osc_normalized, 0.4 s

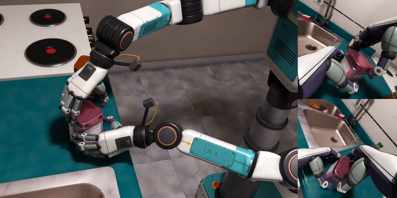R 716 101 120, 0 0 -100, 86 51 0, 89, tips 15 -4 122, 21 99 120, 4 99 123, -12 99 120, -28 99 100. L 709 109 65, 48 -80 -34, -86 -51 0, 88, tips 15 4 122, 21 -99 120, 4 -99 123, -12 -99 120, -28 -99 100. Camera 775 743 741, -25 -71 -66, -96 26 9

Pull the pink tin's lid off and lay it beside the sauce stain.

[-0.001, -0.001, -0.013, 0.000, 0.000, 0.000, -0.67, 0.000, 0.039, 0.000, 0.000, -0.028, 0.007, 0.000, 0.006, -0.001, 0.000, -0.033, 0.000, 0.000, -0.007, 0.004, 0.006, -0.008, -0.016, 0.000, 0.000, 0.000, -0.61, 0.001, -0.037, 0.000, 0.000, 0.028, 0.007, 0.000, 0.038, 0.000, 0.001, 0.032, 0.000, 0.000, 0.007, 0.004]
